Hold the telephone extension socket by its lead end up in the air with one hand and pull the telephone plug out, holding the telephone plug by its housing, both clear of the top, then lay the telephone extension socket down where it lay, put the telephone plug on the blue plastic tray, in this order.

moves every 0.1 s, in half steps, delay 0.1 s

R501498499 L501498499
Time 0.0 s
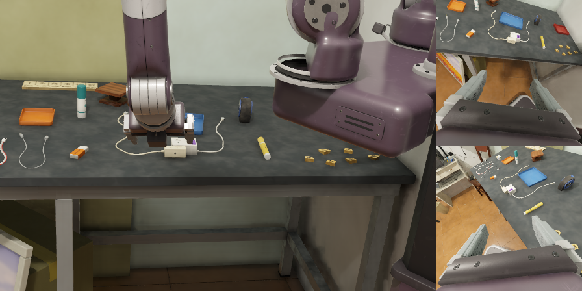C523 R576600588421559518528508596094e625497582 L477610520504562578600491501094e477505474

B503499500
B511497500
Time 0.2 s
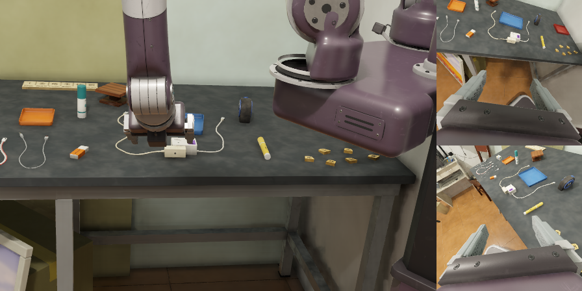C523 R576600588421559518528508596094e625497582 L478609520504563578600491501094e477505474

L499500501 B523495500
B534493500
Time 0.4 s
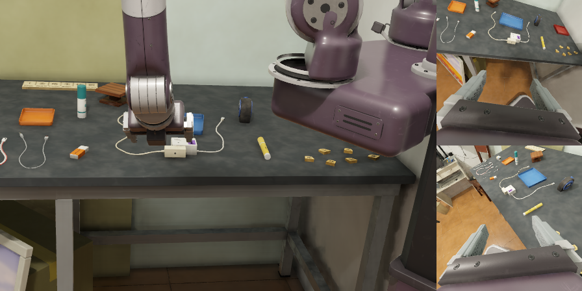C523 R575599589421559518528508596094e624497583 L477609521504562578600492501094e476505475

B543491500
B552488500
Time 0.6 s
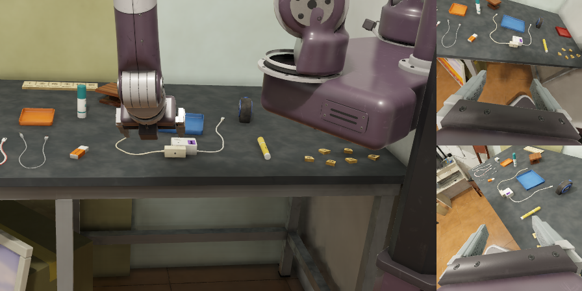C523 R570600596421559518528508596094e619497589 L471609529504562578600491501094e472505481

B558487500
R501500501 B563486500
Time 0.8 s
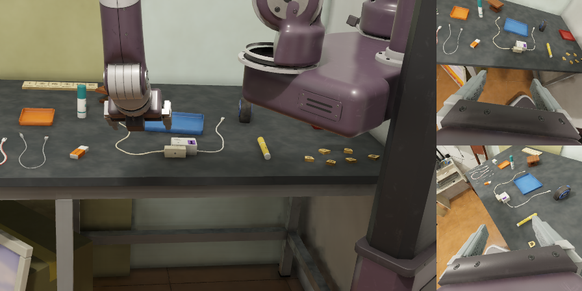C523 R562600607421559518528508596094e613497598 L464609539504562578600491501094e465505490

B565486500
B565485500
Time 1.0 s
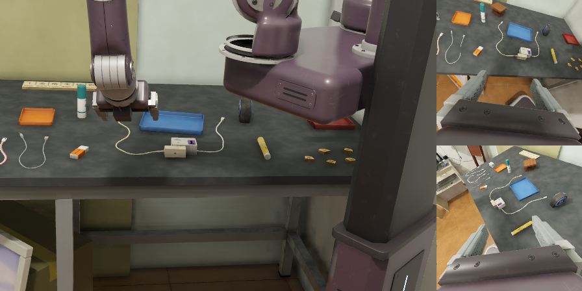C523 R555600618421559518528508596094e606497610 L457609550504562578600491501094e458505501

B562486500
B557487500
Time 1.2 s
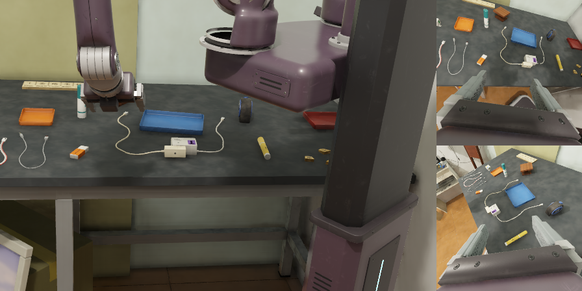C523 R546600631421559518528508596094e597497622 L448610563505563578600491501094e450505513

B551489500
B544490500
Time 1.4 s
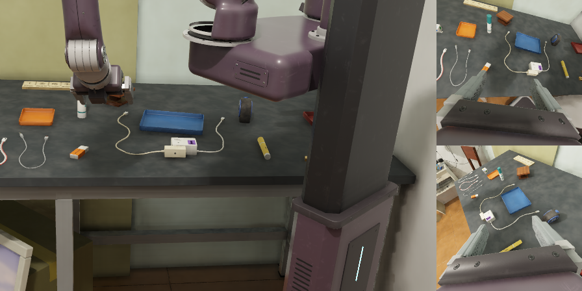C523 R539600641421559517527508596094e590497632 L441610573505563578600491501094e442505524

B534492500
B523495500
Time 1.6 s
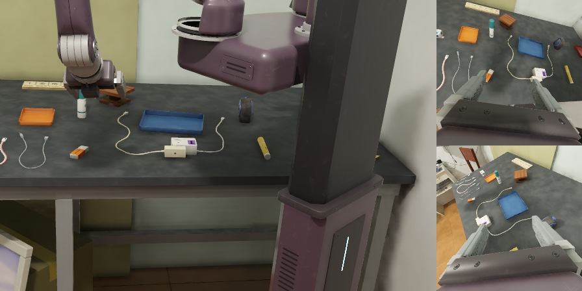C523 R534600648421559518528508596094e585497640 L436610580505563578600491501094e437505532

B511498500
hold
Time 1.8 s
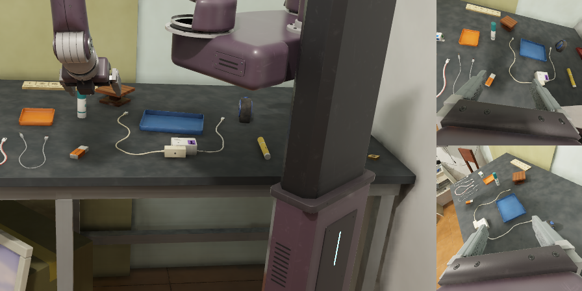C523 R532600652421559517527508596094e582497645 L434610584505563578600491501094e434505537

hold
hold
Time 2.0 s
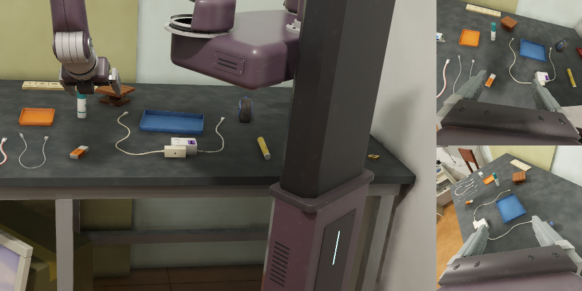C523 R532600652421559518528508596094e581497645 L434609584505563578600491501094e433505537

hold
hold
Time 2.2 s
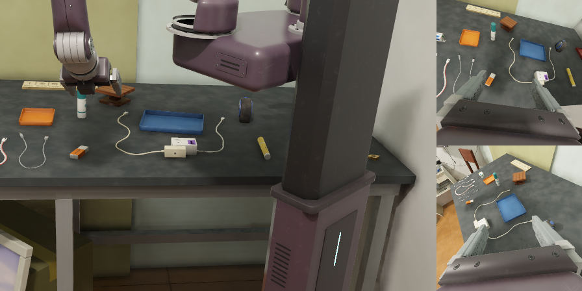C523 R532600651421559518528508596094e581497646 L434609583504562578600491501094e433505537

hold
hold
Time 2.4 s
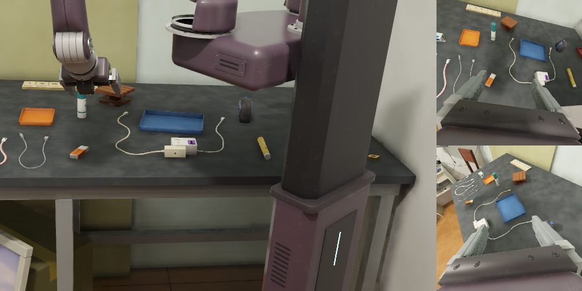C523 R532600652421559518527508596094e581497646 L434610584504563578600491501094e433505537

hold
R500500494499492499484 L506496500500508506460
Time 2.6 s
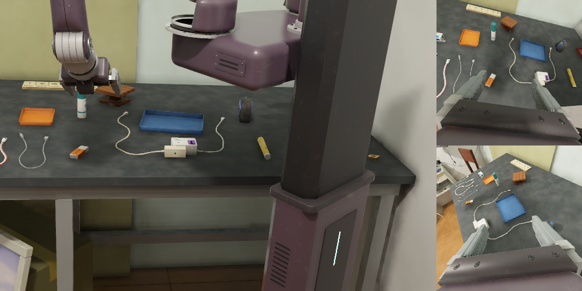C523 R532600652421559518528508596094e581497646 L434610584505563578600491501094e433505537

R495502490496480496500 L510496504500520511460
R492506485493464493500 L516492512501536523464
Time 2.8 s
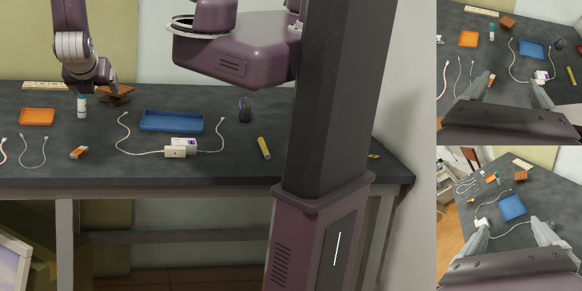C523 R532600651421560514523509597078e581497646 L435609584506563578600494497064e433505538

R491508478491448492500 L522490515501550531500
R489510474491436489500 L528488517504560537500
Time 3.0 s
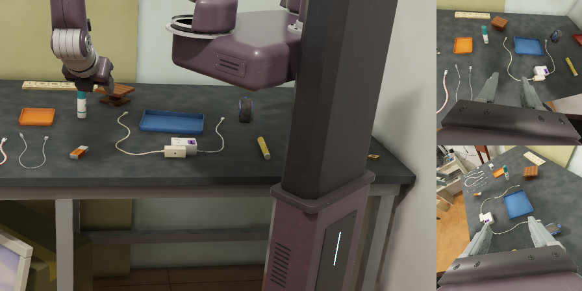C523 R531601649422562500509511599078e578496649 L436608585512563576598504482043e434504539

R489510471491428486500 L530488517507568539500
R490510469491426486500 L530488514507572539500
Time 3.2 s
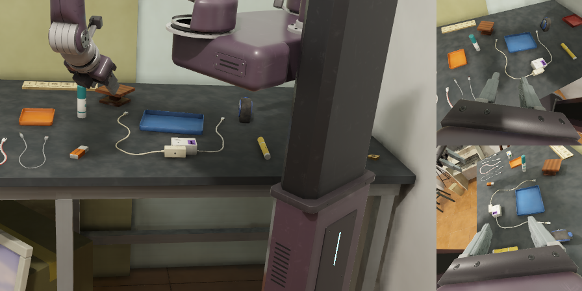C523 R529602646427565479484514598078e573496654 L440607587520564574590518460043e435502542

R495512470492424485500 L530488514510574539500
R496512472497426483500 L527490515513574539500
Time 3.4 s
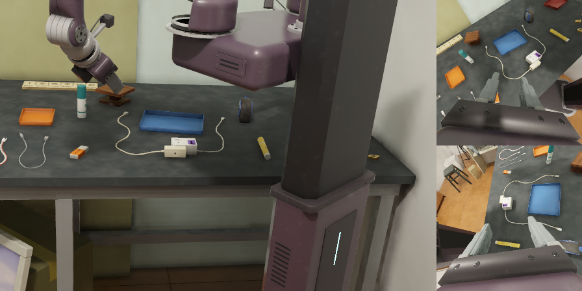C523 R529603643440568457458519589078e566496658 L443606589530567568572531438043e436501545

R496512475501426484500 L529490513514574538500
R498512476505424486500 L527490512515574536500
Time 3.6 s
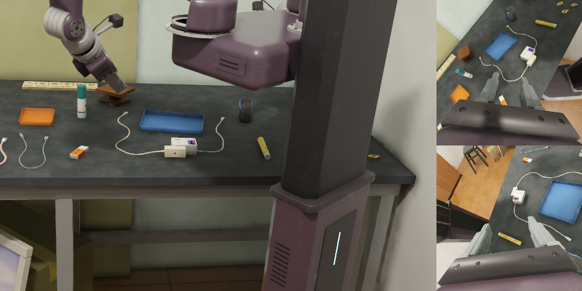C523 R528605640458570443437523574078e556496661 L446605591538569562547544423043e438499548

R498512476507424487500 L527490512515574533500
R496514480508428488500 L524492512517572532500
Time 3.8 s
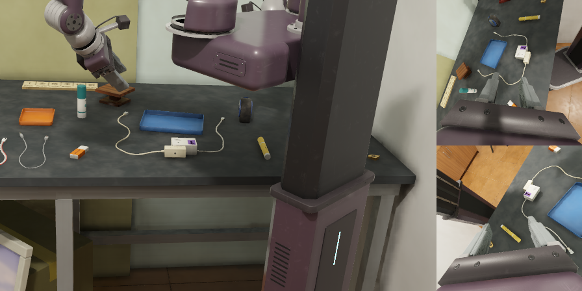C523 R528606638480573435420525554078e546496662 L449604593545571554518552417043e440498552

R495514485512428490500 L524494512518572530500
R494516486515430495500 L523494510518572528500
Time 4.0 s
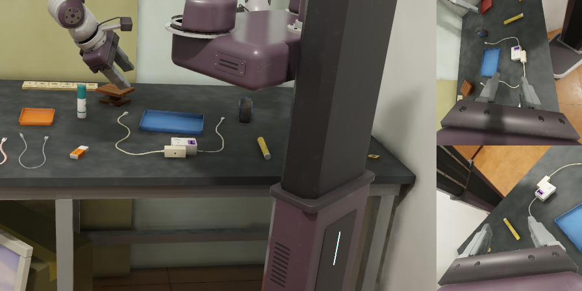C523 R527608636501576435409528531078e536497660 L451604594550574546489558419043e442496556

R491516486517428499500 L523494510519574526500
R487518485517430505500 L522494509521574525500
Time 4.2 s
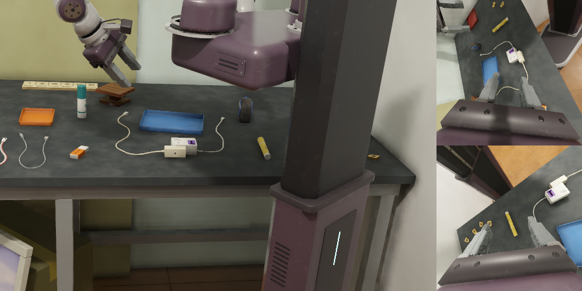C523 R527610635519579442404528508078e527497656 L454603596553576537461560430043e444496560

R481522485517432511500 L520494511522574523500
R475526483518434519500 L519496512523574522500
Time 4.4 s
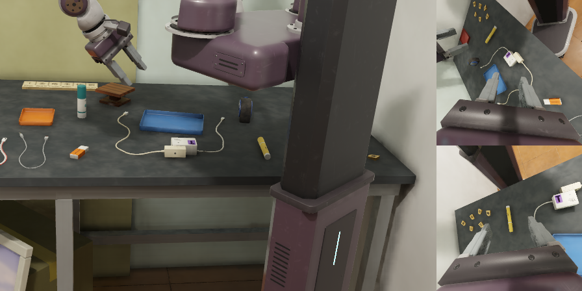C523 R525613634531583454405526484078e519497650 L456603597555579527438561450043e447495563

R470530483514434526500 L522498512523576522500
R465532479511434532500 L519498512522576520500
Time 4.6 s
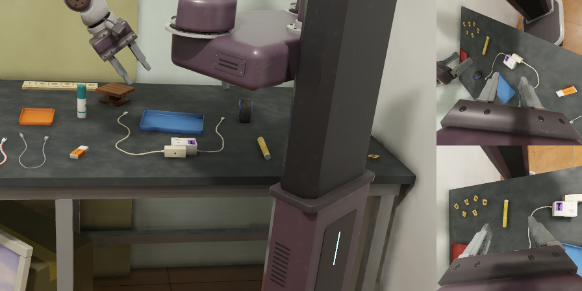C523 R522616632534588467410520462078e513497644 L458603598555581519423558475043e449494566

R462534479508436535500 L519496512522576518500
R461534477508438535500 L517498514523576516500
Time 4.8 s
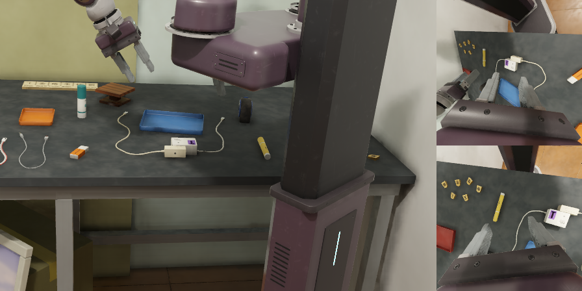C523 R518620630530593478420512441078e509497638 L460603600553584510415553503043e453494569

R458536477508436535500 L517498514523578516500
R457538476508436535500e486522457 L515498514522576515500e516498515
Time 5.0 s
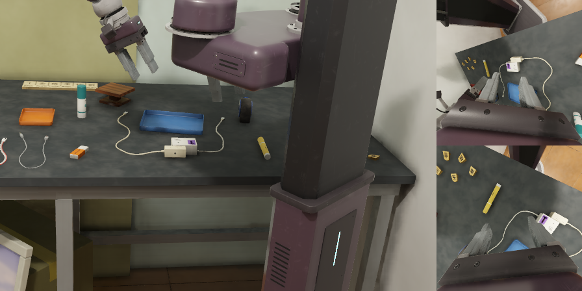C523 R513624627522597488436505424078e506498633 L462603601549587502417546532043e456494572

R455540475508436535500e476530461 L515500514523576513500
R452544475511436535500 L516500515522578512500
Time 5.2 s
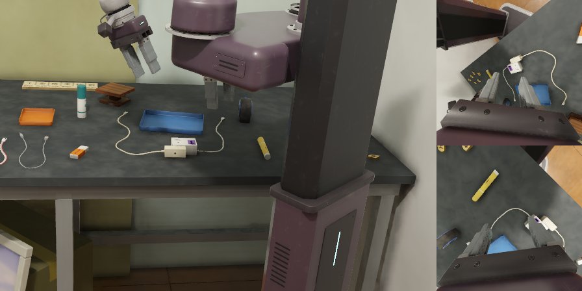C523 R508628625512599494456500410078e504501628 L463603603545589496428538558043e459493575

R452544475514440535500 L513500515520576511500
R451546474514446535500 L513502515519572509500
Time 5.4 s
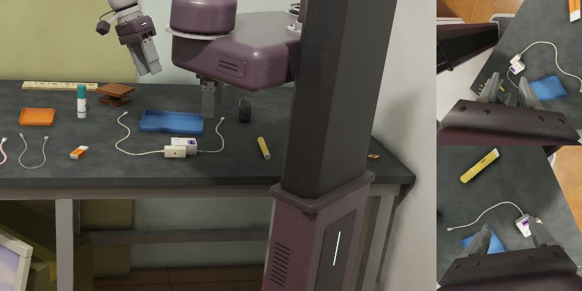C523 R503633622501600500478500402078e501504624 L465603605539592491447530579043e462493577

R454542473513452533500 L512500514517564508500
R465532479511466526500 L507500510513546507500
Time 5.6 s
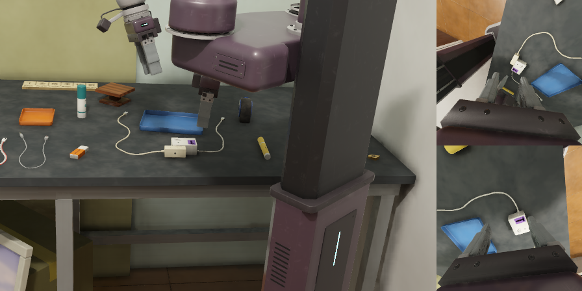C523 R498638619488599504498504400078e499510619 L466603606533594488469523592043e465492579

R477520487506480517500 L506500505507528504500
R488510495503490508500 L504500501504514501500
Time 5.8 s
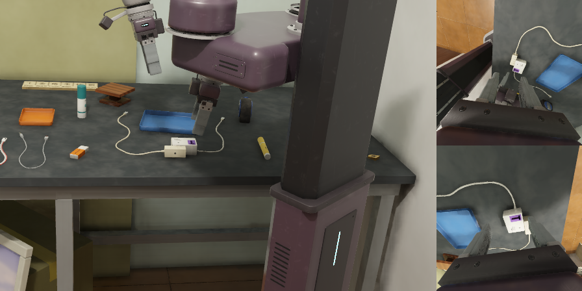C523 R494641617479598506509508401078e498515616 L466603607529595487483518597043e468492579

R499502499502498504500
R503500500 L501498499
